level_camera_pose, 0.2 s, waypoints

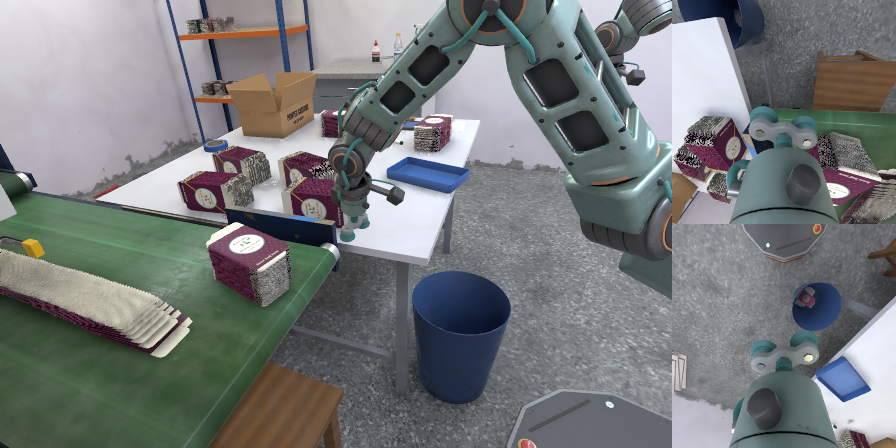R 596 310 919, 0 100 0, -93 0 -37, 40. L 8 420 683, -1 97 24, -68 17 -71, 40. Camera 1343, -4 51 86, 100 8 0
R649577480500600500407500463040 L502605421499597524432517429040

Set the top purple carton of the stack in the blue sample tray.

L478600413497596527434519427040
